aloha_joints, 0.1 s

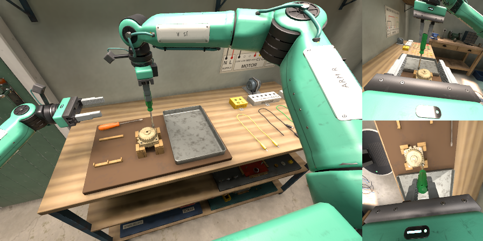R joints 114 17 -103 84 -67 87 -29, 614 -21 277, 0 1 -100, 100 4 0, 21. L joints 52 48 -47 93 148 -58 104, 618 152 259, 0 -100 2, -100 0 0, 75. Torso joints 585. Base. Camera 136 -20 582, 71 -19 -68, -26 -97 0
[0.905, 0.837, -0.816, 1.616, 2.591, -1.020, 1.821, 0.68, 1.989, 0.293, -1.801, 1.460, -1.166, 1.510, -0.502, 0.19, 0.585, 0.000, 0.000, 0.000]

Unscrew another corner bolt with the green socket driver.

[0.905, 0.837, -0.816, 1.615, 2.591, -1.020, 1.820, 0.68, 2.034, 0.278, -1.868, 1.457, -1.117, 1.468, -0.007, 0.00, 0.586, 0.000, 0.000, 0.000]
